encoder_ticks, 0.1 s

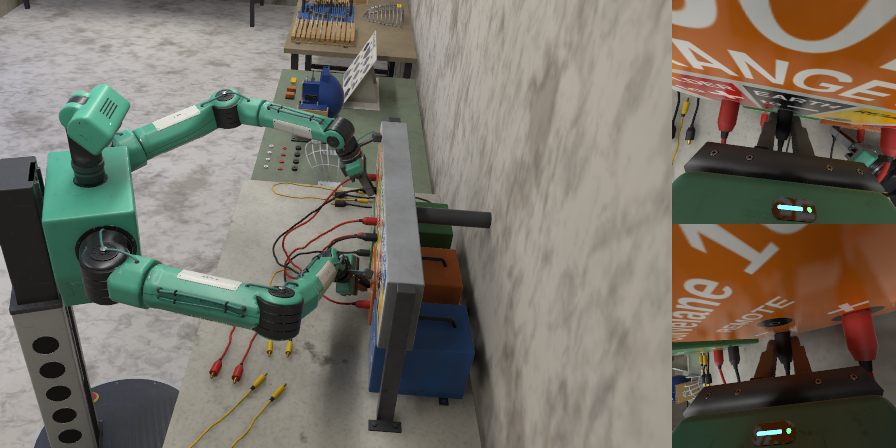R joints 90 33 -109 91 49 -37 112, 759 -111 48, 65 29 -70, -27 -77 -58, 22. L joints 104 18 -99 63 90 -65 28, 826 74 254, 48 -17 -86, -33 -94 0, 21. Torso joints 625. Base. Camera 168 -1455 1287, 28 77 -58, 95 -30 7
3070,2428,804,3078,2611,1627,3326,22,3232,2252,922,2768,3073,1314,2367,21,625,0,0,2048

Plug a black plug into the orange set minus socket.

3069,2428,806,3083,2605,1623,3331,0,3234,2254,921,2773,3073,1313,2370,0,625,0,0,2048
